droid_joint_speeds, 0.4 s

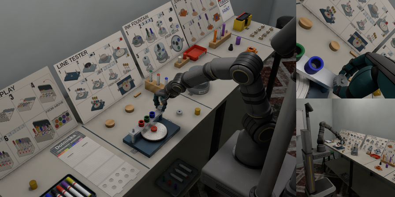R joints -56 14 -51 123 -9 13 30, 490 33 933, 0 0 -100, 97 -23 0, 20, tips 13 22 104, 20 54 105, 6 55 105. Torso joints 532. Base. Camera -228 975 1920, 50 -60 -62, -77 -64 -1

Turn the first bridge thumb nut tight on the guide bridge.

[-0.62, 0.63, -0.59, -0.23, 0.33, 0.52, 0.88, 0.95, 0.001, -0.001, 0.001, 0.001, 0.004, 0.002, -0.001, 0.002, 0.000, 0.000, 0.000, 0.000, 0.000]
